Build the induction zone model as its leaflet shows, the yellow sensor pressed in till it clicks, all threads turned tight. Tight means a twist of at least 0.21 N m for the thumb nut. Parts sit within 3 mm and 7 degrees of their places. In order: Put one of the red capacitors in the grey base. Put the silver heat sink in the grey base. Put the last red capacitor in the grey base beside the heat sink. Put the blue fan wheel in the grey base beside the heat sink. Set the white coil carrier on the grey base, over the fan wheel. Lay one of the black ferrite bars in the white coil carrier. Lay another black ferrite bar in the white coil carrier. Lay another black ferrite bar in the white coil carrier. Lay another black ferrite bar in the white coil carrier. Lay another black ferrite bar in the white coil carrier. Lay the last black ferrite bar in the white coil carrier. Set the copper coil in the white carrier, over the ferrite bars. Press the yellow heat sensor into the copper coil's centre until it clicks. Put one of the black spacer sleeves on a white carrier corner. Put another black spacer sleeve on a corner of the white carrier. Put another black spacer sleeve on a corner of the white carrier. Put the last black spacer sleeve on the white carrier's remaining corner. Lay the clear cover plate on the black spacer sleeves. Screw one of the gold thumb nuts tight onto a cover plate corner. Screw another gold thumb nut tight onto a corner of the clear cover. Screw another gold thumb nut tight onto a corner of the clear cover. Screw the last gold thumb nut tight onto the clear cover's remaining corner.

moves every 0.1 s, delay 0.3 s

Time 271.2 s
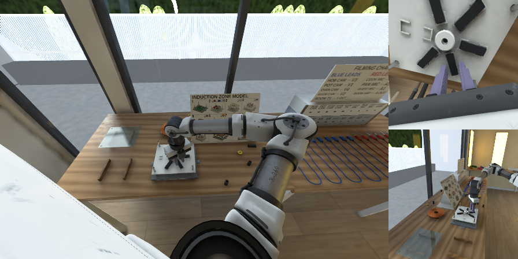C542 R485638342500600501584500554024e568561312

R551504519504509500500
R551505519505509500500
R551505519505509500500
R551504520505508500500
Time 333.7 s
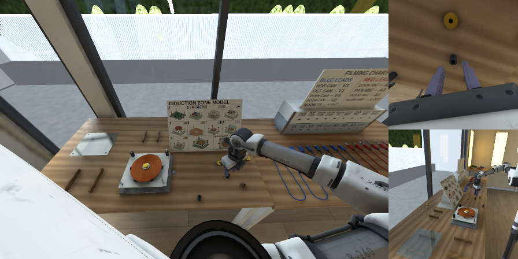C542 R544647331500600500585500553036e597565262

R500516500500500500464
R500508500
R500502500
R500500500
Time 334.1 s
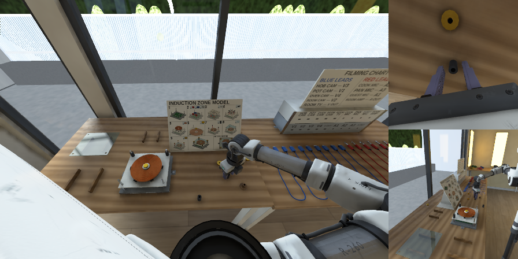C542 R544655332500600500585500553036e597570264

hold
hold
hold
hold
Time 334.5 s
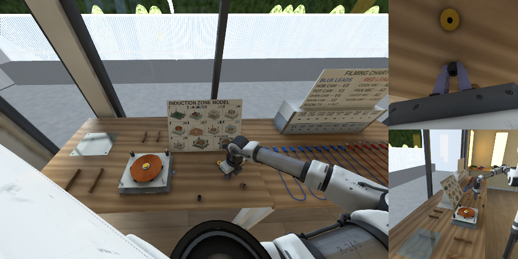C542 R544656332500600500585500553016e597570264

R498493500
R494486499500499500500
R480484497500497500500
R465485495500496500500
R455485494500494500500
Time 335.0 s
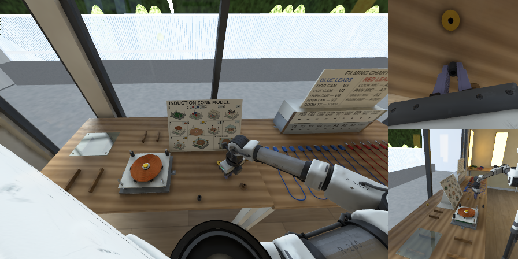C542 R542652331500600500584500554016e597568264

R451485493500493500500e489498533
R449485493500494500500e486496537
R449484493500494500500e484495539
R449484493499494500500
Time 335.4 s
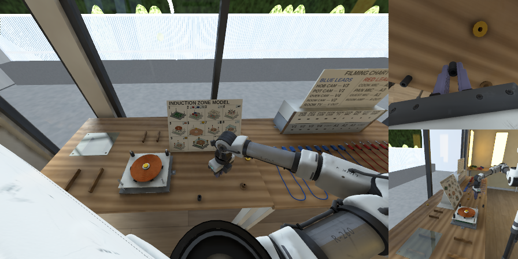C542 R525646329500600500580500560016e594566275

R449484493499493500500
R449485494500493500500
R449484494500494501500
R449484493500494501500
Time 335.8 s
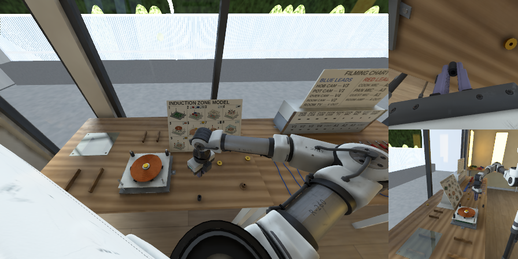C542 R503639326501600500574500568016e585563293

R449484493500494500500
R449485493500493500500
R449486494500493500500
R449488494500494501500
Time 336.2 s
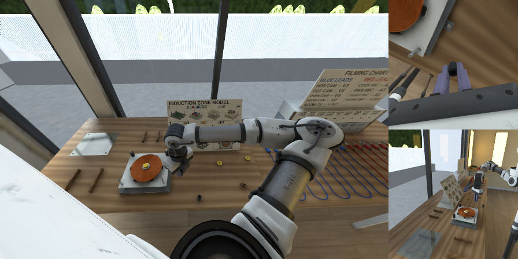C542 R481632323500600500567500574016e569559311

R448490493500494501500
R447492493500493500500
R446495493500493500500
R446497493500494501500
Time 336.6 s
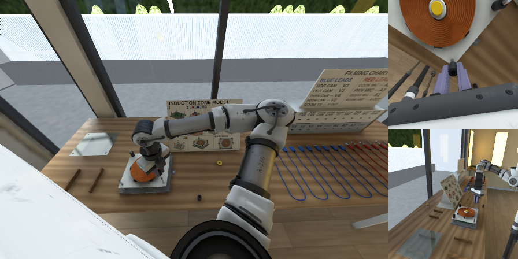C542 R459627320500600500560500580016e548556324

R448499493500494501500
R451500494501494501500
R456501494501495501500
R469504496500496500500
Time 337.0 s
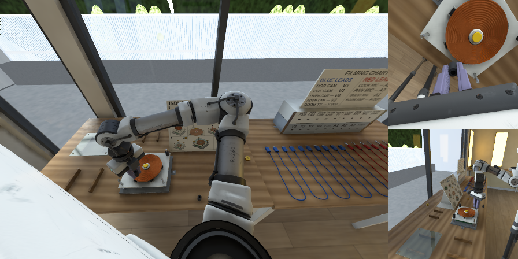C542 R436625316500600499551500586016e524556332

R484508498
R495507500
hold
R500500500
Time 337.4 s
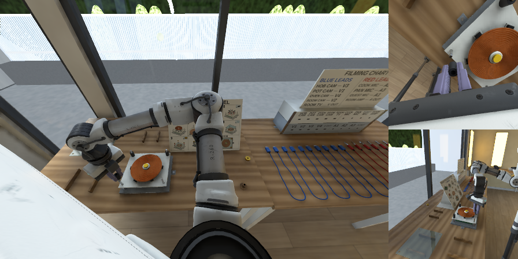C542 R422627314501600500546500589016e509558333

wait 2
R499502500
R498504501
R497505501
R497505502
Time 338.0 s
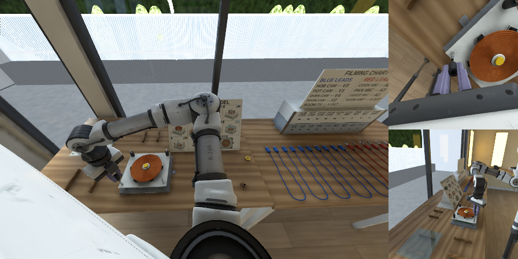C542 R422628314500600500546500589016e509558333

R498505502
R499505501
R499505500
R500504500
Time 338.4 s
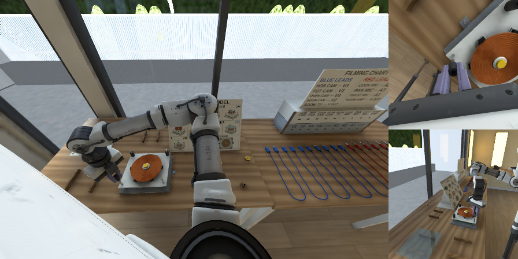C542 R420631315500600500546500589016e507559334

R500504500
R500505500
R500506500
R500506500
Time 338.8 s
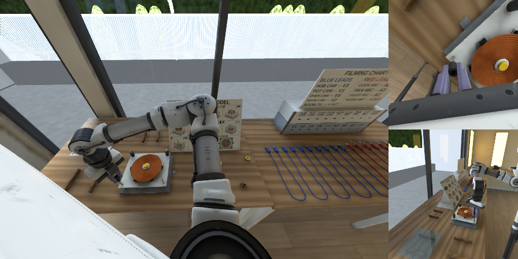C542 R420632315500600500546500589016e507560334

R500506499
R500506499
R500505500
R500503500
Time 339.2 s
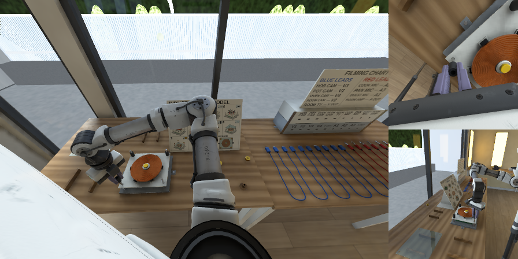C542 R420635315501600500546500589016e507561334

hold
hold
R500501500
R500505500
